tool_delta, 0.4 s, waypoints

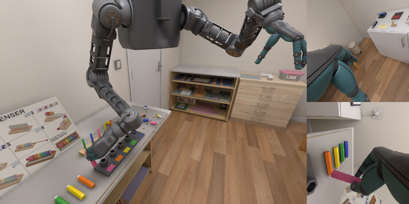R -262 435 416, -80 57 16, -20 -1 -98, 6, tips 15 31 124, 16 59 125, 7 45 63, -10 43 56. L 436 93 500, 0 100 0, -56 0 83, 96, tips 15 12 123, 21 -106 124, 4 -106 125, -13 -107 122. Base. Camera 570, -1 43 90, 100 1 0

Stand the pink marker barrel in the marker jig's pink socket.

R513457489497476498494t502515496i502486495r500499501 L500500500500500500500 B500500500
